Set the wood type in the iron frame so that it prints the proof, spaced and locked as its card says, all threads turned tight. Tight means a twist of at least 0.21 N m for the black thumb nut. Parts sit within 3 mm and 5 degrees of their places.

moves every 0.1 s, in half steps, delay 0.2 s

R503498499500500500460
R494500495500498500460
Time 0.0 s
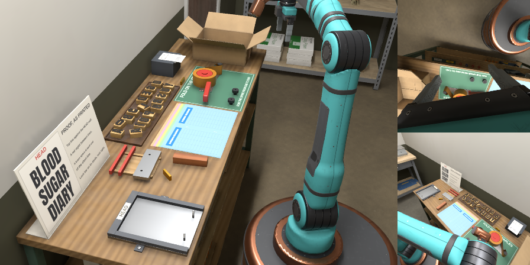C535 R589670678500600500514500401110

R480506487500496500460
R450516474500490500474
R419526461500482500500
R393536450500476500500
R375542441500472500500
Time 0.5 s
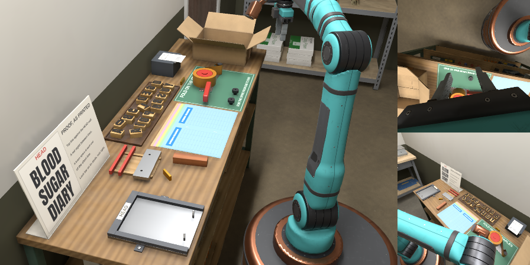C535 R584671675500600500518500402055

R368546437501472503500
R365546435501472503500
R364546437499472502500
R364546437499470502500
R362548436499470502500
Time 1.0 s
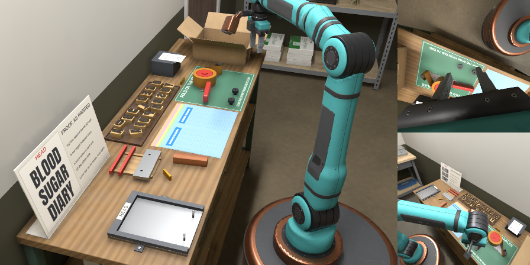C535 R554682662501600501538500408055

R362546436499470502500
R362546436499470502500
R364546437499470502500
R364548437499470502500
R364546437499472502500
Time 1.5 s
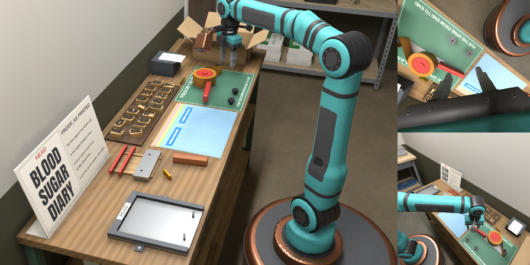C535 R528691650501600500556500417055

R362546436498472504500
R362546436498470504500
R362544436499470502500
R362544436501470503500
R360544435499470502500
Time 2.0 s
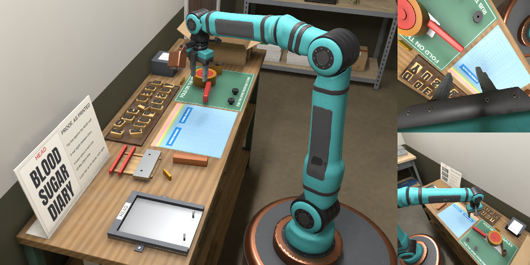C535 R499702636501600500572500431055

R360542435499470502500
R359540437499470502500
R359538437499470502500
R359536437499470502500
R358532436499470502500
